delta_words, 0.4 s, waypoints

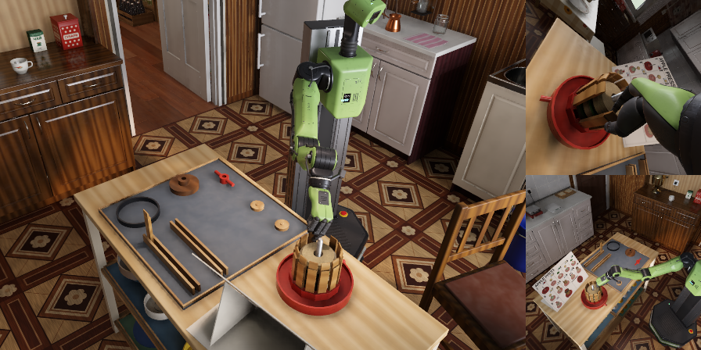R 180 945 999, -30 95 -9, 22 -2 -97, 9, tips 15 30 125, 15 64 126, 7 43 68, -10 40 62. Base. Camera 1093, 2 59 80, 100 -3 0

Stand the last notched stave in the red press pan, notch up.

R up 20 ccw 1 open 1t500500500i500500500m499500505r500500503 B500500500
